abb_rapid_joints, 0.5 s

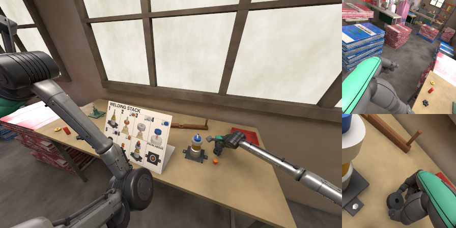R joints 59 38 -71 78 37 -53 47, 613 -180 16, 0 0 -100, 100 4 0, 22, tips 15 19 125, 15 69 126, 6 43 74, -10 40 66, -21 39 59. L joints 50 -17 20 136 97 93 -116, 345 476 425, 60 52 -60, 65 -76 0, 96, tips 15 12 123, 21 -106 124, 4 -106 125, -13 -107 122, -28 -104 102. Torso joints 292. Base. Camera 124 14 568, 83 14 -54, 15 -99 -1
T_ROB_R: MoveAbsJ [58.7,37.6,-70.8,78.4,36.9,-52.5,47.1], vmax, fine, tool0;
T_ROB_R: g_MoveTo 21.8;
T_ROB_R: Set_thumb [14.8,19.0,124.7];
T_ROB_R: Set_index [14.6,68.5,126.3];
T_ROB_R: Set_middle [6.1,43.1,74.0];
T_ROB_R: Set_ring [-9.5,40.1,65.9];
T_ROB_R: Set_little [-21.0,39.3,59.5];
T_ROB_L: MoveAbsJ [50.0,-17.0,19.8,135.8,97.4,92.9,-115.8], vmax, fine, tool0;
T_ROB_L: g_MoveTo 96.0;
T_ROB_L: Set_thumb [15.0,12.0,123.1];
T_ROB_L: Set_index [21.1,-105.7,124.2];
T_ROB_L: Set_middle [4.0,-106.2,125.3];
T_ROB_L: Set_ring [-12.6,-106.9,121.5];
T_ROB_L: Set_little [-28.1,-104.4,102.2];
Set_torso [292.5];
Set_base [0.0,0.0,0.0];

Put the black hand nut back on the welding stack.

T_ROB_R: MoveAbsJ [64.8,41.8,-70.9,83.6,50.6,-53.2,30.7], vmax, fine, tool0;
T_ROB_R: g_MoveTo 5.9;
T_ROB_R: Set_thumb [16.7,39.7,119.6];
T_ROB_R: Set_index [18.2,48.0,119.4];
T_ROB_R: Set_middle [6.2,43.6,69.7];
T_ROB_R: Set_ring [-9.5,40.0,61.8];
T_ROB_R: Set_little [-21.0,39.3,56.5];
Set_base [-0.1,0.1,0.0];
